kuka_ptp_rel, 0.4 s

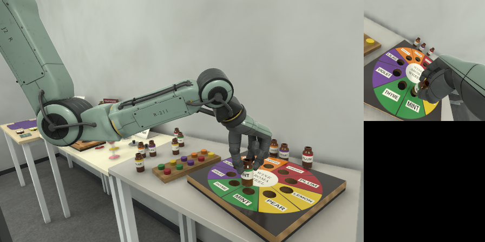R joints 75 10 95 20 -74 -33, 298 -500 112, 0 1 -100, 74 -67 0, 25, tips 19 32 149, 31 75 150, 8 77 150, -14 52 67. Torso joints 791. Base. Camera -243 -503 384, 92 31 -24, 30 -95 -8

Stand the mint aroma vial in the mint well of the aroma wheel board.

PTP_REL {A1 0.27, A2 0.41, A3 -2.33, A4 0.18, A5 1.75, A6 -0.60}
GRIP(10.2)
SET_thumb({thumb_x 1.4, thumb_y 0.8, thumb_z -1.0})
